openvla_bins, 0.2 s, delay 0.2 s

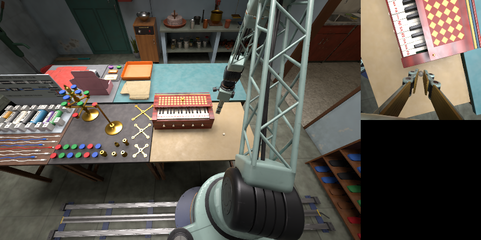R 305 -78 1067, 0 58 81, 37 -76 54, 17. Base. Camera 1000, 0 -59 -81

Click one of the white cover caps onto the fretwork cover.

116 113 127 128 159 172 11 128 128 128
